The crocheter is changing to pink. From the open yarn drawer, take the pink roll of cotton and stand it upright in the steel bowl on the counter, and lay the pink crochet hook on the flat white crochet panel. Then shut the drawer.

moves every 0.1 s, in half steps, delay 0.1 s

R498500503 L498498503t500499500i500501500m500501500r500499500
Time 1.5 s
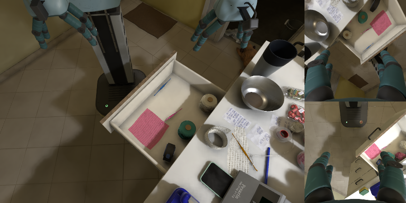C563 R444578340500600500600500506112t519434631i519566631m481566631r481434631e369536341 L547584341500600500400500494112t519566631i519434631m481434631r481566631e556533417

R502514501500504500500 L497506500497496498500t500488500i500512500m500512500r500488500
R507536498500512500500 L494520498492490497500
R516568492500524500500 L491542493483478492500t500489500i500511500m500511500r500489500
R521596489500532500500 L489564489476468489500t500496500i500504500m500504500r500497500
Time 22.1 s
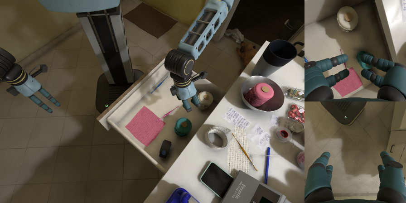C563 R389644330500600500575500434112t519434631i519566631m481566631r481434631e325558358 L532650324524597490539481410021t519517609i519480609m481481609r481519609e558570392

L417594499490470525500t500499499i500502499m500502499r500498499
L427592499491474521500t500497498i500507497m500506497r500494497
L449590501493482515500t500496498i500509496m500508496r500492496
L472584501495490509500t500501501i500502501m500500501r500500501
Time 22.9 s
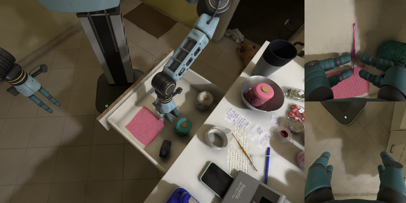C563 R389644330500600500575500434112t519434631i519566631m481566631r481434631e325558358 L515678323510599487560484422015t519516608i519484608m481484609r481516608e550584382

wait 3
Lm500501500
L500502503502500501500t500498499i500503499m500503498r500497498
L500506503505500504500t500500501i500500501m500501500r500499500
L500510503508502506500t500498499i500503498m500503498r500497498e494498488
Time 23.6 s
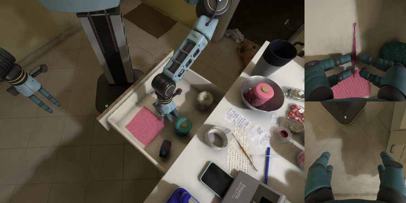C563 R389644330500600500575500434112t519434631i519566631m481566631r481434631e325558358 L515680323510599487560484421015t519516609i519484609m481485609r481516609e550585382

L499510502508502506500t500500501i500500501m500500501r500500501
L500512500r500500501
L499512502
L500514503502500501500
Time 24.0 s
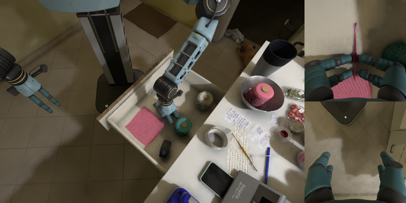C563 R389644330500600500575500434112t519434631i519566631m481566631r481434631e325558358 L515682324507599491559489420013t519515609i519486609m481486609r481515609e549585381

L500512503
L499512502
L499512502
L500498500
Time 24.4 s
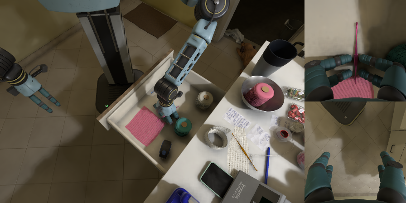C563 R389644330500600500575500434112t519434631i519566631m481566631r481434631e325558358 L515684324506599492559490420013t519515609i519486609m481486609r481515609e548586380

hold
Lm500498502
hold
Li500499501m500498501
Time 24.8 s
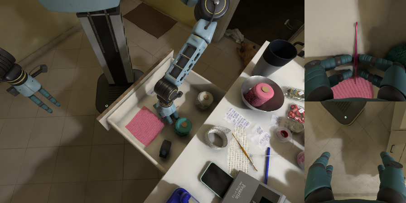C563 R389644330500600500575500434112t519434631i519566631m481566631r481434631e325558358 L515684324506599492559490420013t519515609i519486609m481486609r481515609e548586380

Li500499501
Lt500495500i500505501m500505501r500495500
Li500505500m500505500
Lt500495500i500505500m500505500r500495500
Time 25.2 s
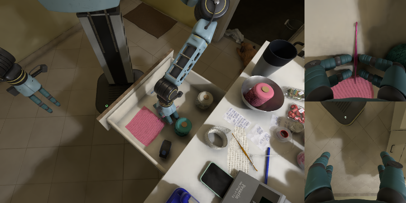C563 R389644330500600500575500434112t519434631i519566631m481566631r481434631e325558358 L515684324506599492559490420012t519514609i519486609m481486609r481514609e548586380

Lt500495500i500505500m500505500r500495500
Lt500495500i500505500m500505500r500495500
Li500505500m500505500r500495500
L500502503t500499498i500502498m500502498r500499498
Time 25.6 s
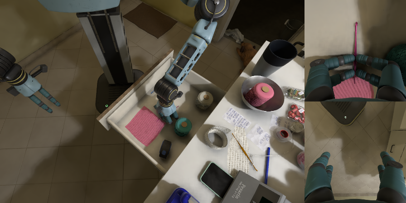C563 R389644330500600500575500434112t519434631i519566631m481566631r481434631e325558358 L515684324506599492559490420000t519508610i519492610m481492609r481508609e548586380

Lt500499498i500503496m500502497r500498497
L500502503i500503496
Lm500501499
Li500502499r500499500
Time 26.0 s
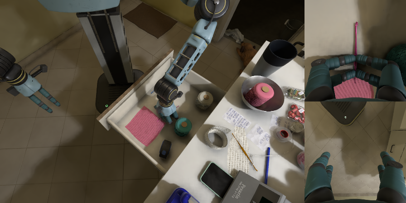C563 R389644330500600500575500434112t519434631i519566631m481566631r481434631e325558358 L515684324506599492559490420000t519507608i519493608m481494607r481506607e548586380

L499500502
Lt500497498i500503499m500501500r500498500
Lr500498499
L499498502t500496497i500504498m500502499r500497498
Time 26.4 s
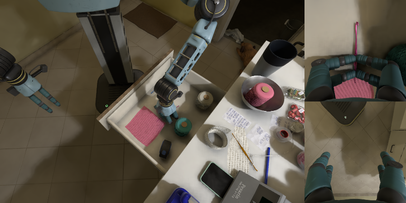C563 R389644330500600500575500434112t519434631i519566631m481566631r481434631e325558358 L515684324506599492559490420000t519507609i519494607m481495607r481506607e548586380

L499492502
L500484500i500505497m500503498r500496497
L502470501t500495496m500504498
L502454501m500505497r500495497
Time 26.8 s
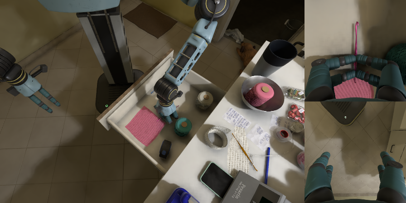C563 R389644330500600500575500434112t519434631i519566631m481566631r481434631e325558358 L515683324506599492559490420000t519507609i519494607m481495607r481506607e549585380

L505430496497496500500t500494495i500506496r500494496
L511408489494488501500
L533400470487474500500
L553406455482460501500
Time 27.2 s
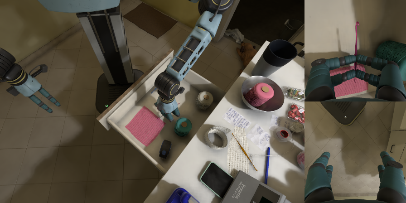C563 R389644330500600500575500434112t519434631i519566631m481566631r481434631e325558358 L516672323506599490561488422000t519507609i519494607m481495608r481506608e552581383

L568410441478452503500
L572410437476450504500
L573408435478454503500
L572406437480458502500
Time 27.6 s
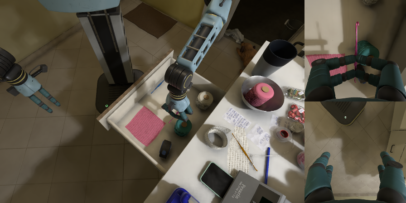C563 R389644330500600500575500434112t519434631i519566631m481566631r481434631e325558358 L526657314508598481579482441000t519507609i519494607m481495608r481506608e556575387

L571406438480460502500
L571406438480462502500
L573408438480462502500
L576410435482460501500i500505497r500494495e494480478
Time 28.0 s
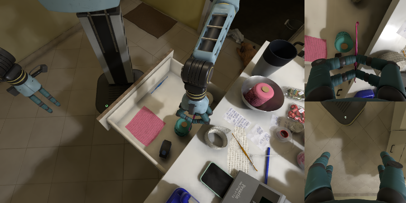C563 R389644330500600500575500434112t519434631i519566631m481566631r481434631e325558358 L539641302512595472591478464000t519507609i519494607m481495608r481506608e557571388

L580418430482460501500
L580428426479458501500
L584444421476454502500
L586462415474450500500
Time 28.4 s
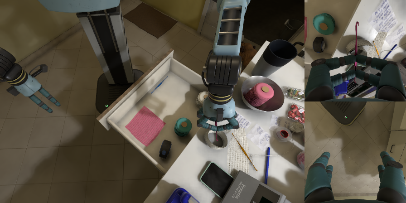C563 R389644330500600500575500434112t519434631i519566631m481566631r481434631e325558358 L552627290518592466597477489000t519507609i519494607m481495608r481506608e555568384

L585486414473448502500
L579510417476450502500
L560540435479460501500
L539564457486472499500
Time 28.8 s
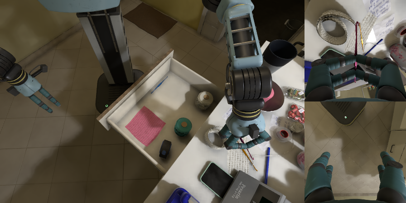C563 R389644330500600500575500434112t519434631i519566631m481566631r481434631e325558358 L567623275528587460596479521000t519507609i519494607m481495608r481506608e549570374

L519576479t500494494i500505498
L507576491
L503564492
L501552493498500499500
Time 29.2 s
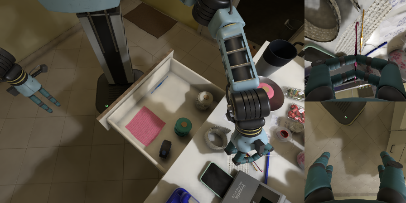C563 R389644330500600500575500434112t519434631i519566631m481566631r481434631e325558358 L573634269532585459592481534000t519507608i519494607m481495608r481506608e543575367

L499532494
hold
Li500505498m500505495
hold
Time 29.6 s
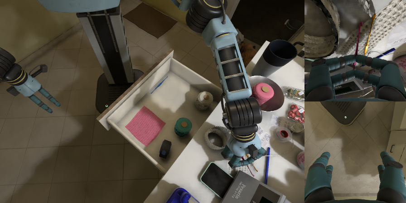C563 R389644330500600500575500434112t519434631i519566631m481566631r481434631e325558358 L573641268533585458592481534000t519507608i519494608m481495607r481505607e539577364

hold
L499500502
L500504500
L500508500
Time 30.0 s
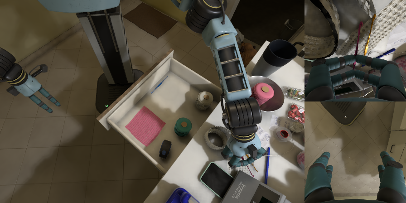C563 R389644330500600500575500434112t519434631i519566631m481566631r481434631e325558358 L573641268533585458592481534000t519507608i519494608m481494608r481505607e539577364

L500510500
L499498502
hold
hold
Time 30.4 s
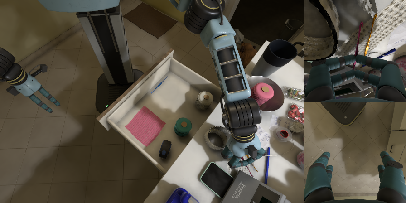C563 R389644330500600500575500434112t519434631i519566631m481566631r481434631e325558358 L573642268533585459592481534000t519507607i519494608m481494607r481505607e538578363

hold
hold
hold
Lt500495496i500504499m500505496r500496497
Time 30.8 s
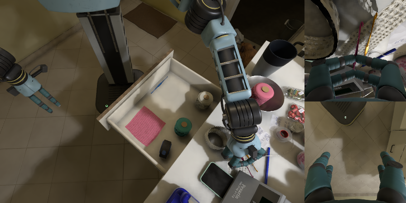C563 R389644330500600500575500434112t519434631i519566631m481566631r481434631e325558358 L573641267533585458592481534000t519507607i519494608m481494607r481505607e538578363

L500502503t500496497i500503500m500504497r500497498
L502506504t500497497i500502500m500503498r500498499
L502510504i500501500m500502498r500498499
L502514504t500497498i500501501r500499499
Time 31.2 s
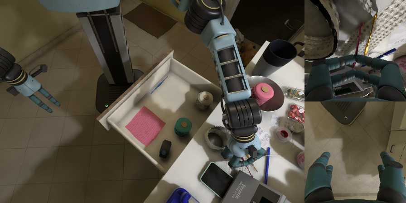C563 R389644330500600500575500434112t519434631i519566631m481566631r481434631e325558358 L573641267533585458592481534000t519507607i519494608m481494608r481506607e538578363

L500498503i500500501m500502498
Lt500498499
Lm500502499
Li500501501
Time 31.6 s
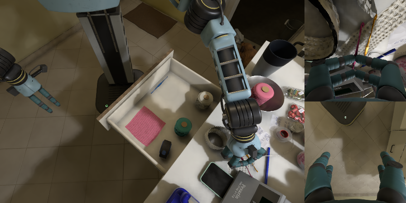C563 R389644330500600500575500434112t519434631i519566631m481566631r481434631e325558358 L574641267533585459592481534000t519507607i519493608m481494608r481506607e538578363

hold
hold
L500498503
L500494503498498499500m500501499
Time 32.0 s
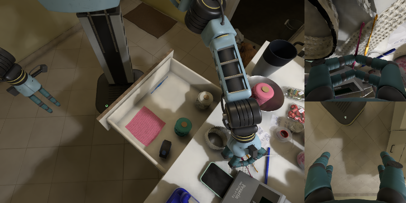C563 R389644330500600500575500434112t519434631i519566631m481566631r481434631e325558358 L574641267533585458592481534000t519507608i519493608m481494608r481506607e538578363

L502492504498496499500t500498499r500499500
L502492504498488499500
L502494507499480502500
L502496507499476502500m500502499
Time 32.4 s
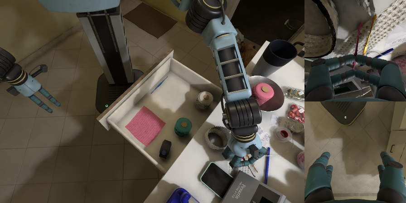C563 R389644330500600500575500434112t519434631i519566631m481566631r481434631e325558358 L574641268535584459591481538000t519507608i519492609m481493608r481507608e539577364

L502500507500478500500i500502499r500498499
L501504506
L501510506
L499512504500498500500
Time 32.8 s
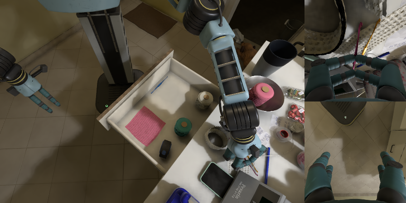C563 R389644330500600500575500434112t519434631i519566631m481566631r481434631e325558358 L575641268539584463586481548000t519507608i519492609m481493608r481506608e536577362

L499512504
L498512503
L498512503
L499512502
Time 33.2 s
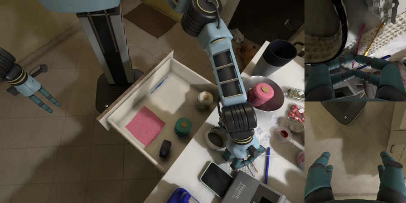C563 R389644330500600500575500434112t519434631i519566631m481566631r481434631e325558358 L575644268539585464586481548000t519507608i519492609m481493608r481506608e535578361

L499510502
Lt500498500i500503498
L499498504
hold
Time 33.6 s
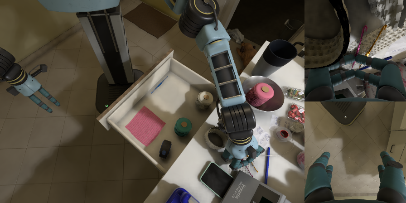C563 R389644330500600500575500434112t519434631i519566631m481566631r481434631e325558358 L575644268539585464586481548000t519507608i519493608m481493608r481506608e534579360

L500496503
hold
hold
hold
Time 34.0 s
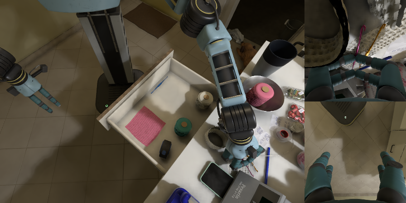C563 R389644330500600500575500434112t519434631i519566631m481566631r481434631e325558358 L575644268539585464586481548000t519507609i519492609m481493608r481506608e534579360

Lt500499499m500501499r500499500
L499496504t500502499i500499499m500498500r500503500
Lt500506500i500495500m500494501r500507501
L499494504t500507500i500493501m500493501r500508501
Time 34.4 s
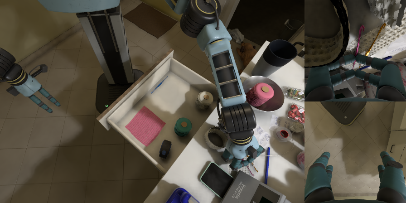C563 R389644330500600500575500434112t519434631i519566631m481566631r481434631e325558358 L575644268539585464586481548000t519508609i519492608m481492608r481508608e534579361

L498484503r500506501
L498468503m500496500
L498444503i500498500
L495428506501502498500
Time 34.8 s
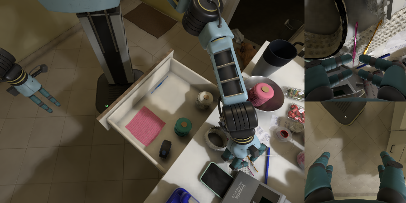C563 R389644330500600500575500434112t519434631i519566631m481566631r481434631e325558358 L575641268539584463586481548012t519515609i519486609m481486609r481514609e536578361

L475426516508512493500
L450436529514524485500
L423462544523538477500
L404482555528548474500
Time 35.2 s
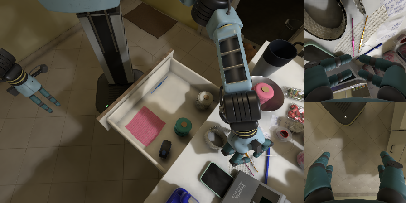C563 R389644330500600500575500434112t519434631i519566631m481566631r481434631e325558358 L570630271541584464588475540013t519515609i519485609m481485609r481515609e542573366

L394498562533554470500
L387504564533556470500
L383504566535556469500
L380502566533556470500
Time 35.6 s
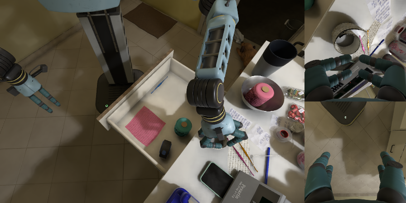C563 R389644330500600500575500434112t519434631i519566631m481566631r481434631e325558358 L553629281545583466589455506013t519515609i519485609m481485609r481515609e548571373

L379502565533554470500
L379502565533554470500
L377502564532552472500e483498477
L377502564532552472500e476498469
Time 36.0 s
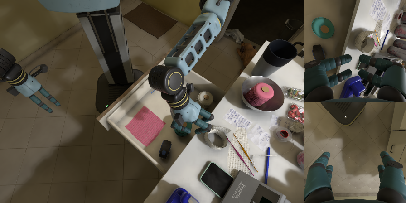C563 R389644330500600500575500434112t519434631i519566631m481566631r481434631e325558358 L532629292549581466575442469013t519515609i519485609m481485609r481515609e549571373

L377504564532550472500e468498460
L377506564532550472500
L375508563532550472500
L375512563532552472500
